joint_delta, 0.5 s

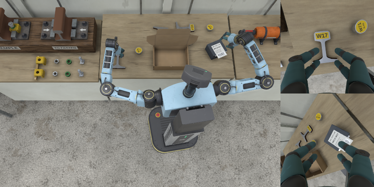R joints 112 97 -82 122 -80 88 -14, 418 -375 233, 46 16 -87, -65 -61 -45, 55, tips 19 -36 131, 19 35 131, -19 35 131, -19 -35 131. L joints 75 71 -63 91 -91 94 -88, 503 398 115, 13 -11 -99, -29 -96 7, 37, tips 19 26 131, 19 -27 131, -19 -27 131, -19 27 131. Torso joints 595. Base. Camera -356 343 1789, 30 -4 -95, -16 -99 -1

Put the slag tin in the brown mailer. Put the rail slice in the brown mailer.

R406201413208603454602506t500497500i500504500m500504500r500496500 L485436460433435534549497t500499500i500502500m500502500r500498500 T501
